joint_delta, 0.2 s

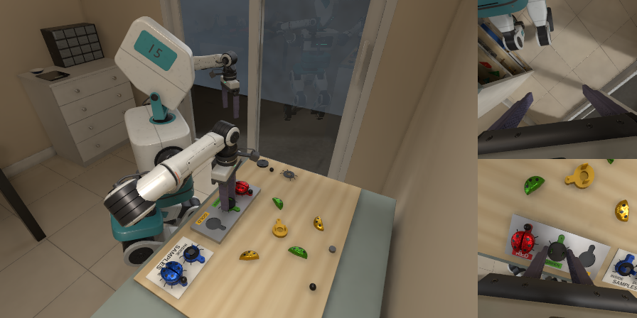R joints 52 130 -19 137 -45 96 70, 182 -369 51, 0 0 -100, -71 -70 0, 48. L joints 126 40 -99 93 -62 103 -126, 440 200 89, 0 0 -100, 0 100 0, 128. Torso joints 103. Base. Camera -49 -956 672, 34 74 -58, 91 -42 -1

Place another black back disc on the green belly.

R503499492505494495501491 B500500500
